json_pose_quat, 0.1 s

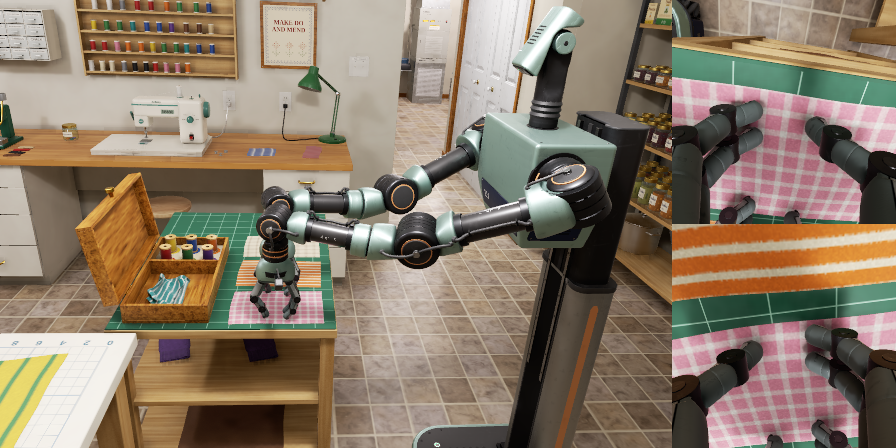R 656 -54 881, 0 2 -100, -100 9 0, 32, tips 0 -25 146, 12 24 147, -12 24 147. L 656 57 881, 0 -2 -100, 100 8 0, 32, tips 0 25 146, 12 -24 147, -12 -24 147. Base. Camera 610 1148 1582, -8 -92 -40, -100 7 3
{"right": {"position": [0.656, -0.054, 0.881], "rotation": [0.005, -0.676, 0.737, 0.007], "gripper": 0.032, "thumb": [0.000, -0.025, 0.146], "index": [0.012, 0.024, 0.147], "middle": [-0.012, 0.024, 0.147]}, "left": {"position": [0.656, 0.057, 0.881], "rotation": [0.006, 0.676, 0.737, -0.006], "gripper": 0.032, "thumb": [0.000, 0.025, 0.146], "index": [0.012, -0.024, 0.147], "middle": [-0.012, -0.024, 0.147]}, "base": [0.000, 0.000, 0.000]}

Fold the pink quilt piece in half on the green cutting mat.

{"right": {"position": [0.656, -0.054, 0.879]}, "left": {"position": [0.656, 0.057, 0.879], "thumb": [0.000, 0.026, 0.146]}}
